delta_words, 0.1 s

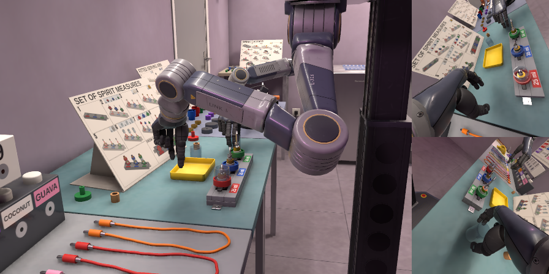R 89 405 1310, 0 100 0, -33 0 -94, 52, tips 15 13 124, 23 80 126, 7 80 125, -10 40 66, -22 39 59. L -80 314 891, 0 100 0, 27 0 -96, 46, tips 15 -16 124, 24 -77 125, 6 -77 125, -10 -40 66, -22 -39 60. Base. Camera 447, -1 28 96, 100 4 0

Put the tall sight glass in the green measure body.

R right 0 close 10t500506500i500495500m500495500r500500500l500500500 L right 0 open 1t500500500i500500500m500500500r500500499l500500500 B500500500
